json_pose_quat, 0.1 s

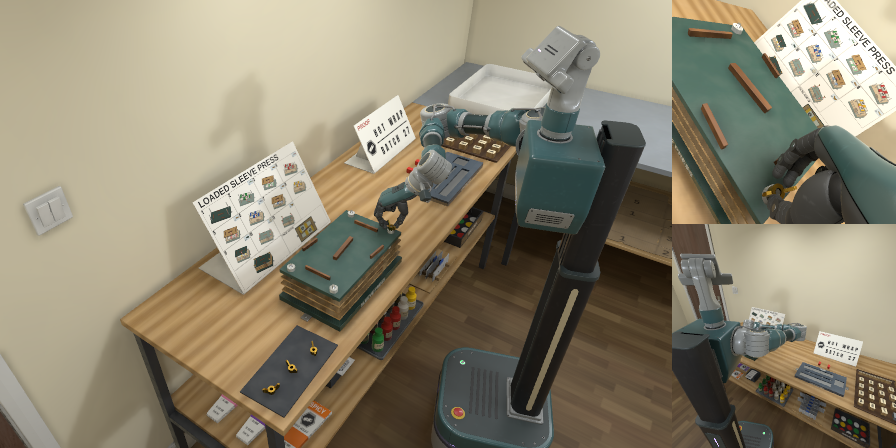R 426 13 148, -1 0 -100, 100 9 -1, 16, tips 15 32 123, 23 64 124, 6 62 124, -10 40 65, -22 39 59. Base. Camera 275 1189 1062, 21 -76 -61, -97 -26 0
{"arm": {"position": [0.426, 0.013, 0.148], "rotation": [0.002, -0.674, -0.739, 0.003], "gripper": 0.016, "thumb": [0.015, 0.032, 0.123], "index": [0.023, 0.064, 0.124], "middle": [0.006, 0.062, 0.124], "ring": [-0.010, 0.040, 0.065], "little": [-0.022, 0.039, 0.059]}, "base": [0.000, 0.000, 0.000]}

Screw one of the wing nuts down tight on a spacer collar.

{"arm": {"rotation": [0.003, -0.800, -0.601, 0.002], "gripper": 0.000, "thumb": [0.017, 0.051, 0.117], "index": [0.022, 0.055, 0.122], "middle": [0.006, 0.052, 0.121], "ring": [-0.010, 0.040, 0.062], "little": [-0.021, 0.040, 0.057]}}
